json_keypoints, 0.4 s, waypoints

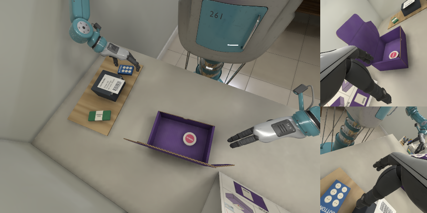R 313 -374 113, 0 2 -100, -11 99 2, 96, tips 16 -9 124, 21 102 125, 4 102 126. L 483 168 155, 11 -14 -98, -60 78 -18, 96, tips 15 12 123, 21 -106 124, 4 -106 126. Base. Camera 641 -24 657, -31 -22 -93, -35 93 -10
{"right": {"points": [313.4, -375.8, 233.3, 319.6, -431.4, 112.3, 306.9, -316.1, 114.3], "thumb": [15.5, -9.2, 123.8], "index": [21.3, 102.2, 125.4], "middle": [4.4, 101.8, 125.8]}, "left": {"points": [469.9, 185.4, 272.8, 447.7, 213.2, 144.4, 517.6, 123.0, 165.2], "thumb": [15.0, 12.0, 123.0], "index": [21.1, -105.9, 124.0], "middle": [3.8, -106.0, 125.7]}, "base": [0.0, 0.0, 0.000]}

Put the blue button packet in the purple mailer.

{"right": {"points": [280.7, -433.1, 230.1, 287.8, -488.5, 109.1, 273.4, -373.5, 111.1], "thumb": [15.6, -9.7, 124.1], "index": [21.3, 102.2, 125.6], "middle": [4.4, 102.0, 125.8]}, "left": {"points": [470.6, 185.7, 272.5, 448.3, 213.5, 144.0, 517.7, 122.9, 164.8], "thumb": [15.1, 11.9, 123.0], "index": [21.2, -105.9, 124.0], "middle": [3.7, -106.3, 125.6]}, "base": [-0.3, 0.0, 0.000]}
